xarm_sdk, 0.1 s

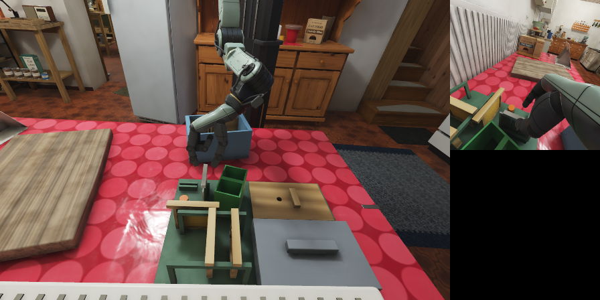R 406 502 163, 22 32 -92, 87 -50 4, 16, tips 20 31 148, 20 82 150, 8 52 90, -13 48 80. Base. Camera 600 904 539, -43 -67 -60, -86 50 5
arm.set_servo_cartesian([405.7, 502.4, 162.8, 177.6, -22.8, 61.1])
arm.set_gripper_position(120)
arm.move_thumb(19.5, 31.4, 148.4)
arm.move_index(20.4, 81.5, 149.8)
arm.move_middle(7.8, 52.0, 89.7)
arm.move_ring(-13.3, 48.3, 79.7)
base.move(0.0, 0.0, 0.0)

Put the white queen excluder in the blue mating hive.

arm.set_servo_cartesian([409.6, 503.9, 139.9, 180.9, -22.8, 59.9])
arm.set_gripper_position(101)
arm.move_thumb(19.5, 33.4, 148.3)
arm.move_index(20.5, 79.1, 149.7)
arm.move_middle(7.8, 53.0, 89.8)
arm.move_ring(-13.8, 48.3, 80.0)
